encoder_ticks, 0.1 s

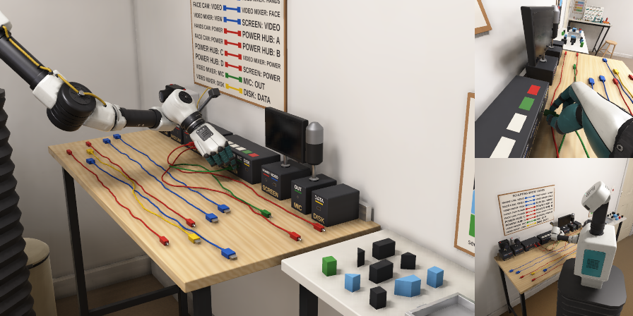R joints 5 44 65 -2 -74 136, 343 -720 46, 38 -32 -87, -66 -75 0, 0, tips 15 35 123, 16 57 125, 7 45 64, -10 42 57, -22 42 52. Torso joints 415. Base. Camera -1142 -1429 600, 86 40 -31, 41 -91 -3
2110,2554,2784,2025,1211,3597,0,15,35,123,16,57,125,7,45,64,-10,42,57,-22,42,52,415,0,0,2048

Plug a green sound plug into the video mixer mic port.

2143,2542,2749,2008,1220,3587,0,19,59,113,21,32,113,7,45,64,-10,43,56,-22,42,51,415,0,0,2048
